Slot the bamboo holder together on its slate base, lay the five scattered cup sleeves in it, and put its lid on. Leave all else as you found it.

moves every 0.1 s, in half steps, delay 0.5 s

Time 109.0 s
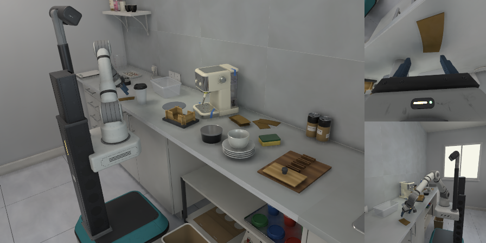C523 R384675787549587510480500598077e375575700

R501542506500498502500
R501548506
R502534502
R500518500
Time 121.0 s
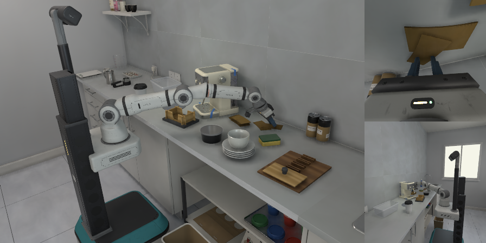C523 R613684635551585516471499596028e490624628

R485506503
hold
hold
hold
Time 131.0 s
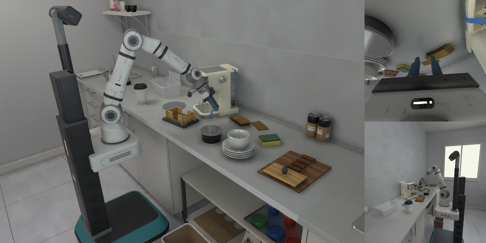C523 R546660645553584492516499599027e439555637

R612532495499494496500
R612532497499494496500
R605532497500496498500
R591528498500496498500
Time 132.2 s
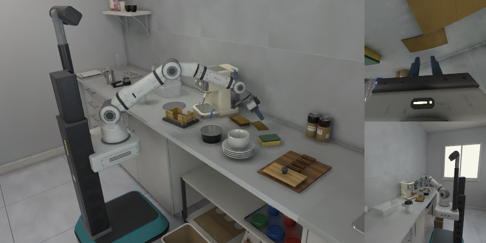C523 R598674640557582497505500600027e478591636

R500520500
hold
hold
R510504484500492502500
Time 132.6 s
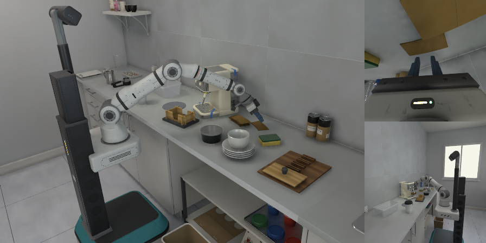C523 R599682641556583498505500600027e480595636

R522504468500484502500
R524504458500480500500
R515504462500478500500
R506504464498478500500
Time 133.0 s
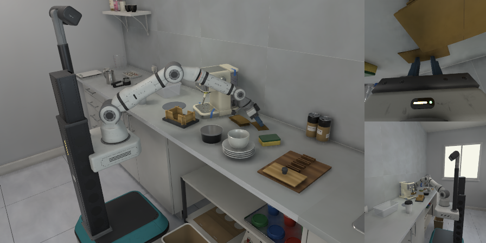C523 R599684641557582498505500600027e480596636

R498504465500476500500
R487504466500476500500
R480504469500476500500
R469504473498478500500
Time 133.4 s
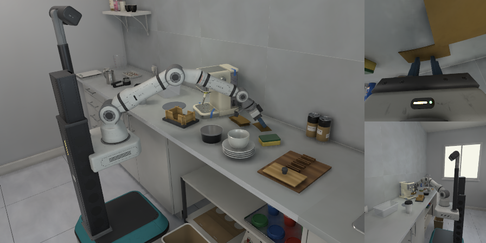C523 R602684635556583505492500600027e482600630

R465504476498478502500
R473504484
R489504493500494502500
hold
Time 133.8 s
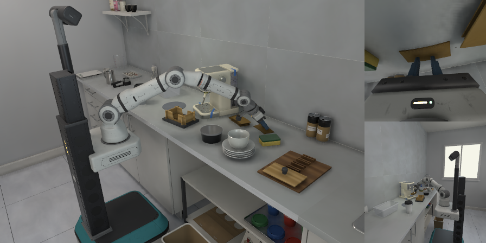C523 R600684628555582514476499597028e482599624

hold
R498470500
R498440500498498502540
R498430500488490499540
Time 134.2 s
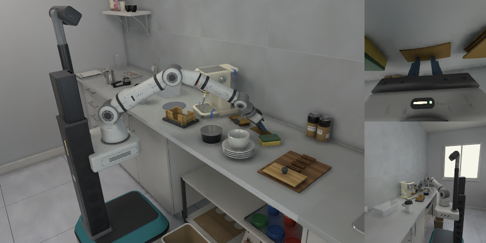C523 R596684625553582519466500594027e480595621

R498454502477482501540
R500478500471478502540
R500490500471476502535
R498496500470474504500
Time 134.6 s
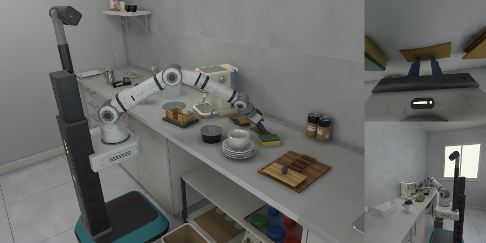C523 R596681625553583519466500594027e478593621

R500498500470474504500
R498500498470474504500
R498500498470474505500
R498500500470474505500
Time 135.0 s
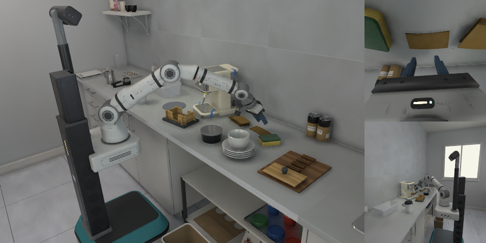C523 R595672624550586513454514588056e477591623

R500500500470474505500
R500500498472472508500
R500500498472472508500
R498500500473472508500
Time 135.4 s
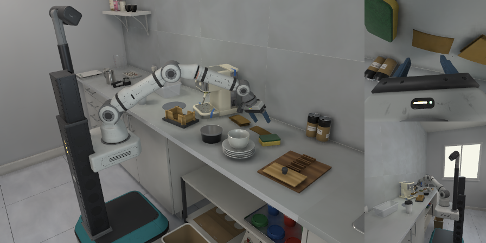C523 R595672624546589504438529573077e479593626

R498498500473474508500
R498500498473474510500
R500502498473472512500
R498500498473472512500
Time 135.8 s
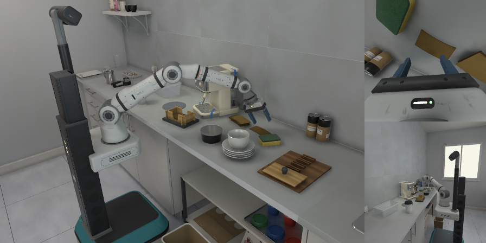C523 R595672624541591493422539549077e480595628

R498498500475472513500
R498500500475474513500
R500502498474474515500
R498502498476472515500
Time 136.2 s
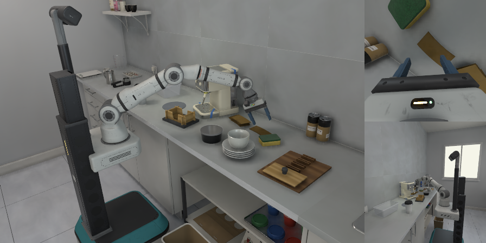C523 R595672624537592484412540525077e482598631

R498504500476472515500
R498502500476474515500
R500504500476474517500
R500506498478474517500
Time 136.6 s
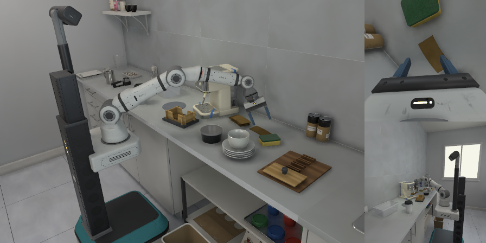C523 R595672623532591474406534500077e484603634

R498508498477472519500
R498508500477472519500
R498508500480476518500
R500506498487486511500
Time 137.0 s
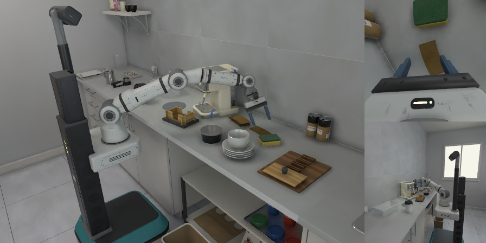C523 R595673623529590466405523480077e486608636

R500502498495494505500
hold
hold
hold
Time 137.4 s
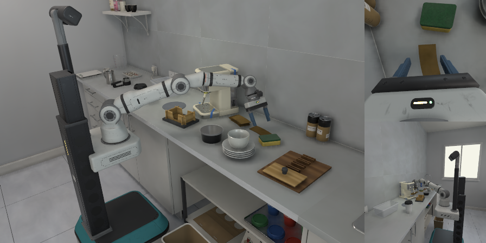C523 R595674623524587458409505459077e488616639

hold
R498526498
R497550495
R497556495
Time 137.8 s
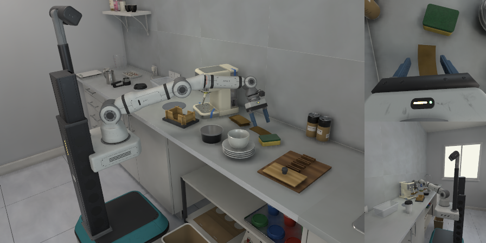C523 R595675623523587455411500454077e489618639

R498538498
R500520500
hold
hold
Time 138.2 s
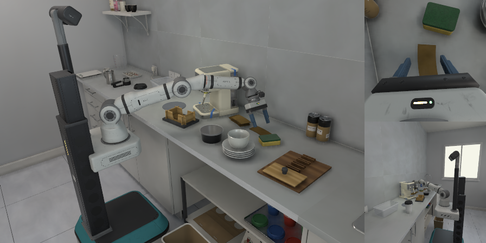C523 R594682622522587455411500455077e489618639

R500504500500500500479
hold
hold
hold
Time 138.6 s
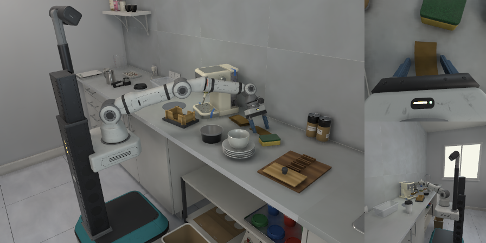C523 R594685622523586455411500455078e489619639

hold
hold
hold
hold
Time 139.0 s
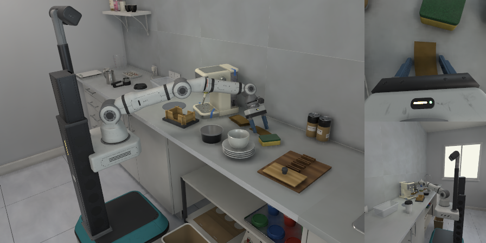C523 R594685622523586455411500455060e489619639

R500474500
R498448502
R481436504503498497500
R460448505505496495500
R445454506506494493500
R428458508508490492500
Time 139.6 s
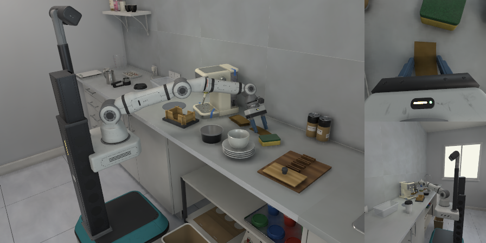C523 R594684622522586455411499455059e489619639

R413462513509488490500
R396462513511486488500
R392466514511486488500
R392468516509488490500
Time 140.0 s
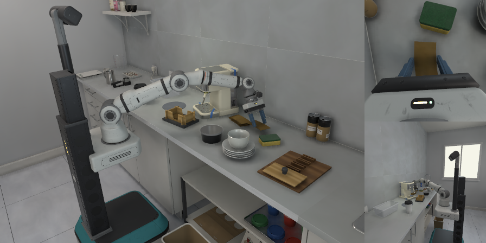C523 R587672623526587458412504452059e481599638

R393472521506488491500
R393478529505488495500
R392482535503490497500
R394488543500492498500
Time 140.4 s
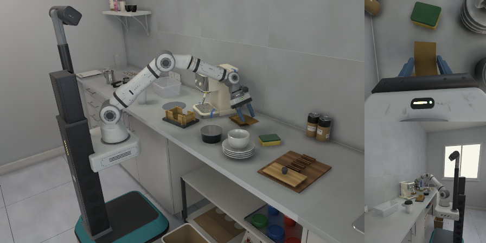C523 R571665626536587466417513446059e462572637

R395494548498494502500
R398498553495494503500
R399502557495494505500
R400506559494496507500
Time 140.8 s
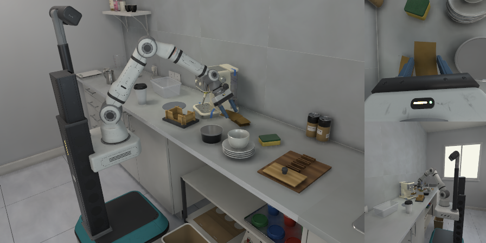C523 R549659631545585473423521440059e442557636

R402508562494498509500
R403510564491498510500
R405514567491498510500
R406516569489498512500
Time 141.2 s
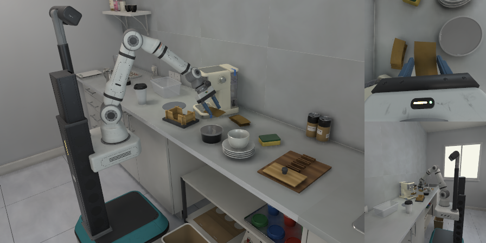C523 R528658641547585474427521435059e427550638

R408516571489500512500
R415516569491500514500
R425516561491500512500
R450512540494500509500
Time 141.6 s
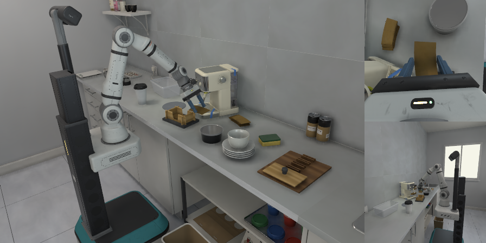C523 R508659653543585471427514433059e417547641

R477506519
R497502503
hold
hold
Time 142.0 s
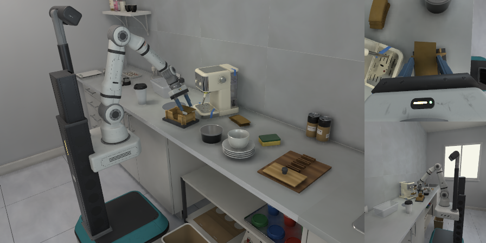C523 R488662668536586464427502432059e413547646

R500514502
R499530504498500500500
R499542504
R500544502
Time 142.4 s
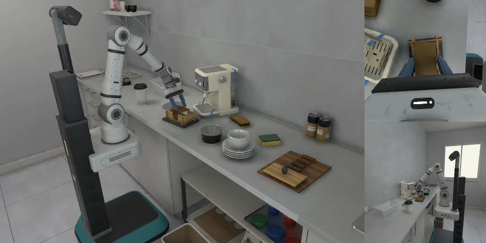C523 R485663670535586463427500432059e413547648

R500544500
R502542500
R500528500
hold
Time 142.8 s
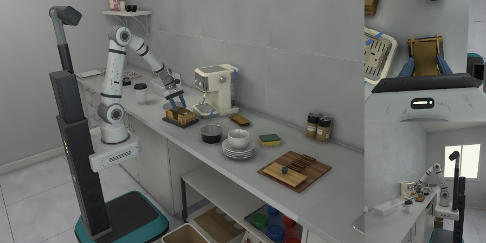C523 R485667671535586462427500432059e417548651

hold
R500500500
R500500500500500500508
R500500500
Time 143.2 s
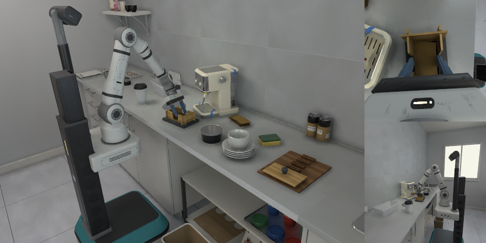C523 R485676671535586462427499432059e421551655

hold
hold
hold
hold
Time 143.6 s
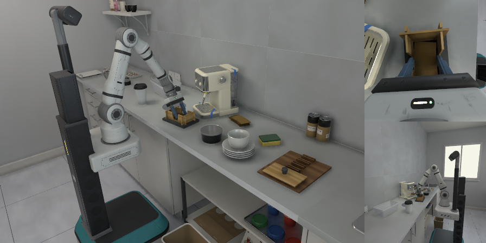C523 R485676671535586462427500432059e422551655

R500460500
R500422498500502498500
R505398489503504497500
R514402474503508497480
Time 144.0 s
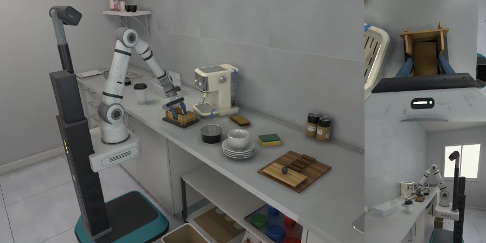C523 R485676671535586462427500432067e422551655

R534426448506518491500
R551452421509528486500
R562470407512532482500
R564472408513532480500
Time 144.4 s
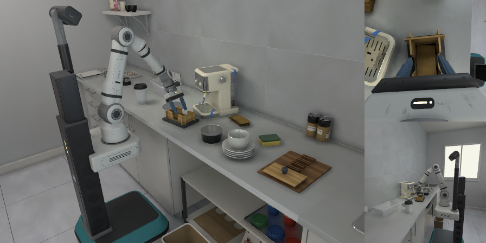C523 R486661670536586463426502433067e414547648

R562474407513532480500
R564474408513532480500
R564474406513534480500
R564474406513534480500
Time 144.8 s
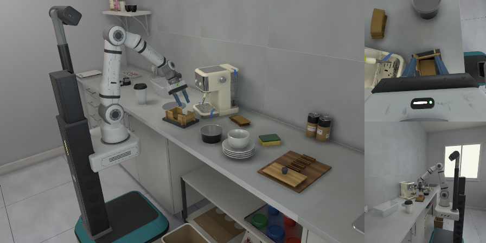C523 R495652657536585462417512446047e409545640

R564476408513532480500
R564476408515532481500
R562476407515532481500
R562476407515532481500
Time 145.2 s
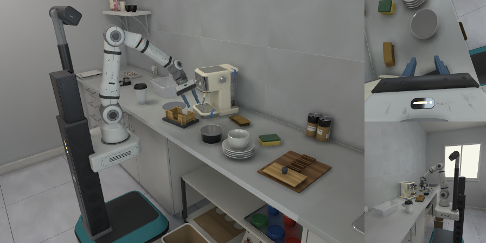C523 R507647638539584462409527468047e411545635

R561480411515530481500
R560482415515530481500
R558488417515532481500
R557492419515532479500
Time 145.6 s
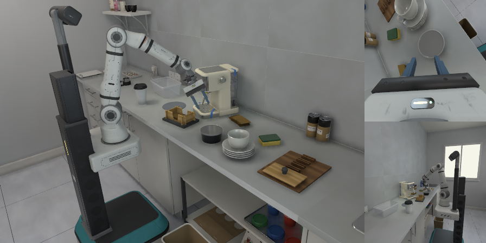C523 R520642619541583461409541493047e415546632

R555496420515530479500
R554496424515530481500
R552500426515530481500
R551504428515530479500
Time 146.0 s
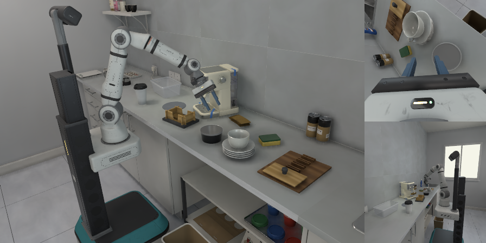C523 R532638601543582461416552517047e423548628

R549506429517530479500
R547506431517530479500
R546510433517528479500
R546512435517528479500
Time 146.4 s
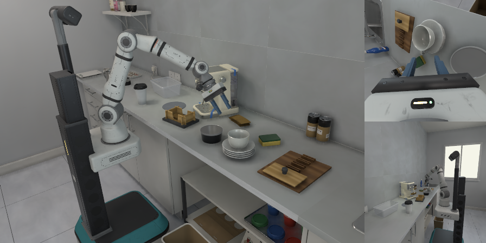C523 R543638585545580460430559541047e432552622

R546514435517528479500
R545516436517528479500
R543518438517528479500
R542520440519528480500
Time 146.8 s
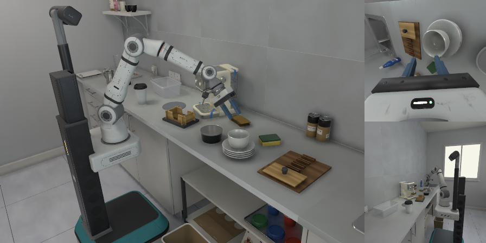C523 R553640571548578460450562561047e441557616

R542522440519528480500
R540524439519528480500
R540524441519528480500
R540526443519528480500
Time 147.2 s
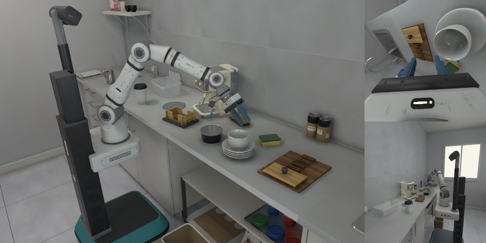C523 R563644556551576459476558578047e450563610

R539528445519528480500
R539528445519526480500
R539528445519526478500
R539528445519526478500
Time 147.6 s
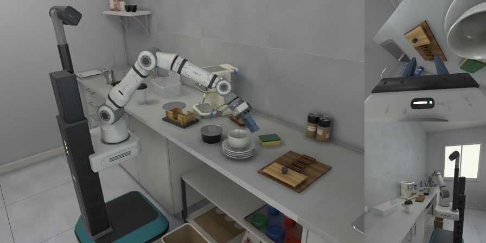C523 R571648546553575459497549587047e458572603

R539528445519526478500
R537528445521526480500
R537530445521526480500
R539530445521526478500
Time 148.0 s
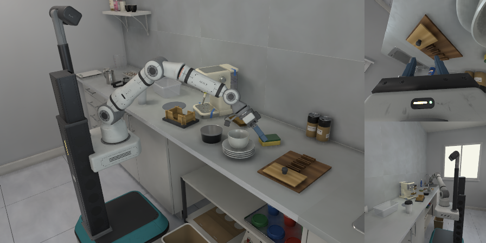C523 R580655533556572459524533591047e465583596

R539528445521526478500
R536526451519522480500
R524516468511514486500
hold
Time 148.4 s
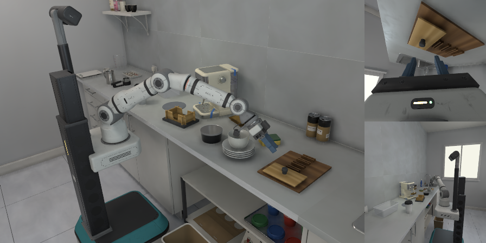C523 R588661522558570458545515588047e471597589

hold
hold
R503526503502500502500
R505550505
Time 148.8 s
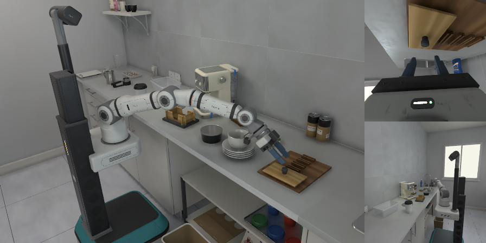C523 R594666513560568458557500582047e477615583

R505566505
R502556500
R500532500
R500514500
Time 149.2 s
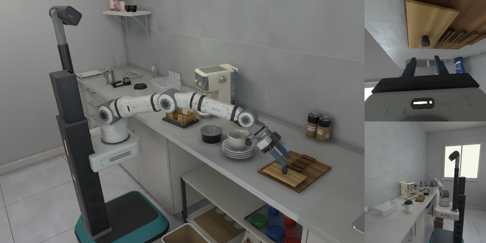C523 R594669514560569459557500582047e477617583

R500498500
R500498500500500500460
R500498500500500500460
R500500500500500500460
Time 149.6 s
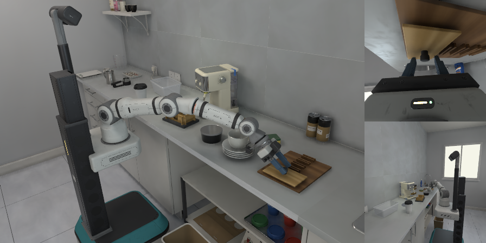C523 R594678514559569459557500582047e478622582

R500498500500500500462
hold
hold
hold
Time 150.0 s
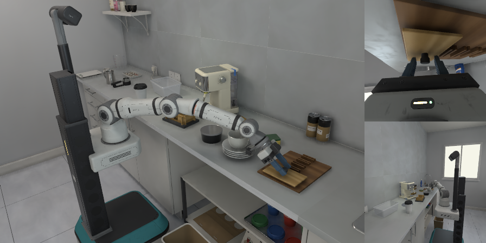C523 R594678514559569459557500582038e478622582

hold
R498468500
R497434503
R489404514
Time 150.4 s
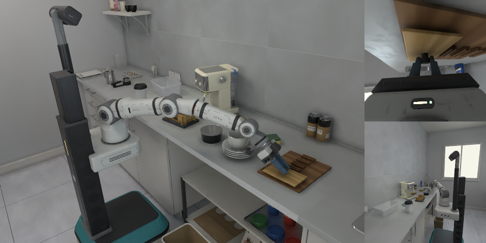C523 R594678514559569459557500582022e478622582

R479402530
R465412554
R452428575
R445440588
R443442588
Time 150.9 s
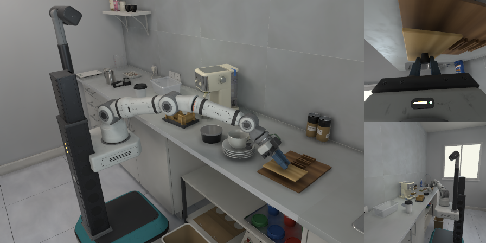C523 R594667515559569459557500582022e477615583

R441446587
R441450589
R440458593
R440464593
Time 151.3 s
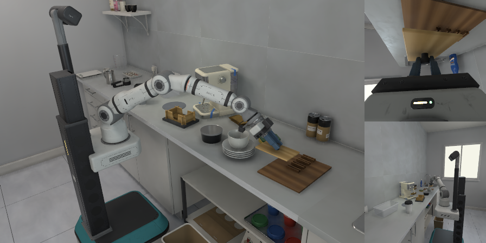C523 R585652529560568458557500582022e468588593

R439472595500498500500
R437476596
R437482598
R437486598
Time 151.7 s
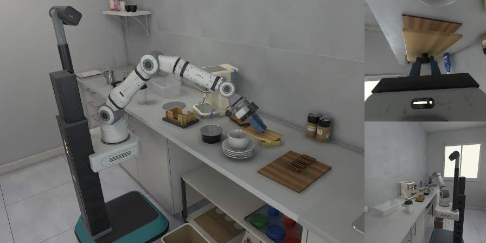C523 R572640550560569459557500582022e455569604

R437490598
R437494598502498500500
R437498598
R437500596
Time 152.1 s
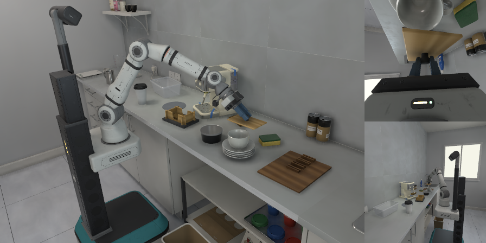C523 R560636567561568459556500583022e442557615

R439500599
R439500599
R439502599500498500500
R437502598
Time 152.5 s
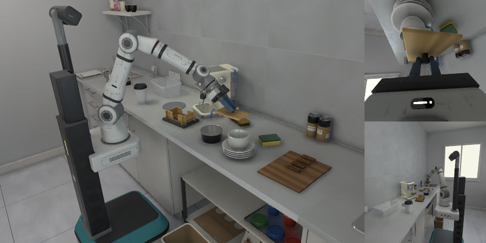C523 R547634587561568460555499583022e429550623

R436502600
R438500601
R439500599502498502500
R439500599
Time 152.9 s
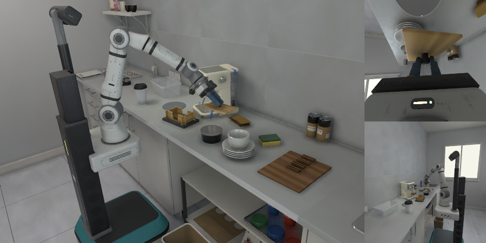C523 R534634607561568460555500584022e417546629

R438502601
R438504601500498500500
R438508601
R435516596500498500500
